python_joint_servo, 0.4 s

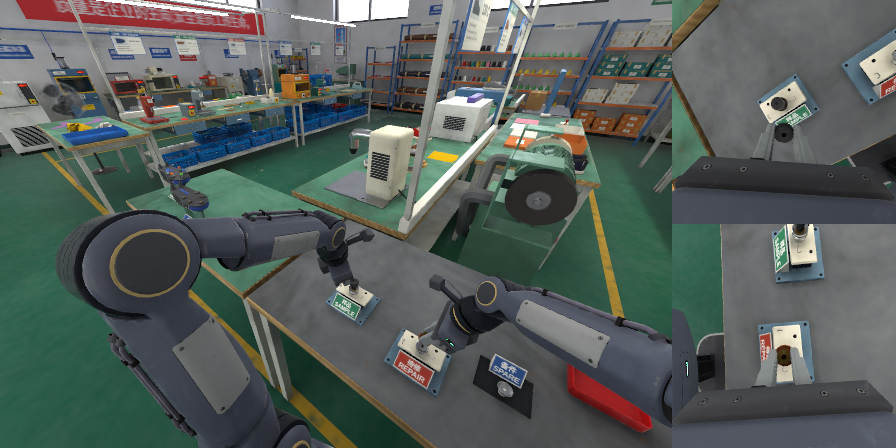R joints -29 37 3 94 2 46 120, 438 81 115, 0 41 -91, 100 0 0, 18. L joints 12 0 3 112 -24 44 142, 432 323 167, 37 2 -93, -58 -77 -25, 24. Torso joints 434. Base. Camera 42 55 666, 66 50 -57, 61 -79 0
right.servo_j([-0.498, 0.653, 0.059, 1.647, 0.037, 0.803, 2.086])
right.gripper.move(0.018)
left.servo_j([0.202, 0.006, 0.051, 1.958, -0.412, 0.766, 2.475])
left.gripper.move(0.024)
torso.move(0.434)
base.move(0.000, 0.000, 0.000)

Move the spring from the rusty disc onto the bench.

right.servo_j([-0.505, 0.640, 0.058, 1.629, 0.039, 0.834, 2.093])
right.gripper.move(0.012)
left.gripper.move(0.017)
